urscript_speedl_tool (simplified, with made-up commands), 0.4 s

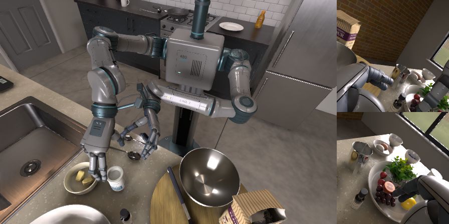R -142 443 238, 9 100 -3, -28 0 -96, 93, tips 15 -10 122, 24 103 119, 6 105 123, -9 31 78, -19 32 71. L -92 469 309, -66 37 -65, -70 1 71, 93, tips 15 10 122, 24 -103 119, 6 -105 123, -8 -32 78, -18 -32 71. Camera 647, 3 71 70, 100 -4 0

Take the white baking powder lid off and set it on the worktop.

right: speedl(in_tool([-0.048, 0.003, -0.005, 0.01, -0.21, 0.07]), a=5)
right: rq_move(0)
right: set_thumb([0.000, 0.000, 0.000])
right: set_index([0.000, 0.000, 0.000])
right: set_middle([0.000, 0.000, 0.000])
right: set_ring([0.000, 0.000, 0.000])
right: set_little([0.000, 0.000, 0.000])
left: speedl(in_tool([0.000, 0.000, 0.000, 0.00, 0.00, 0.00]), a=5)
left: rq_move(0)
left: set_thumb([0.000, 0.000, 0.000])
left: set_index([0.000, 0.000, 0.000])
left: set_middle([0.000, 0.000, 0.000])
left: set_ring([0.000, 0.000, 0.000])
left: set_little([0.000, 0.000, 0.000])
